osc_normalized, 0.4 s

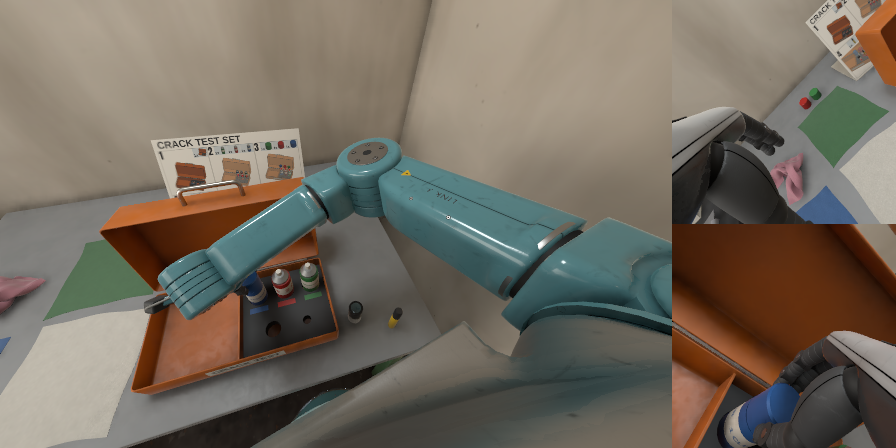R 429 43 943, 2 -2 -100, 94 -35 2, 36, tips 16 20 124, 21 70 125, 4 71 125. L 426 583 1193, 0 0 -100, -97 26 0, 96, tips 15 12 123, 21 -106 124, 4 -106 125. Base. Head -26 49. Camera 123 -34 1406, 60 -29 -75, -43 -90 0

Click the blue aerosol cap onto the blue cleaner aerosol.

[0.000, 0.002, -0.023, 0.000, 0.000, 0.000, 0.58, 0.000, 0.000, 0.000, 0.000, 0.000, 0.000, 0.000, 0.000, 0.000, 0.000, 0.000, 0.000, 0.000, 0.000, 0.000, -1.00, 0.000, 0.000, 0.000, 0.000, 0.000, 0.000, 0.000, 0.000, 0.000, 0.000, 0.000, 0.000, 0.000, 0.000]
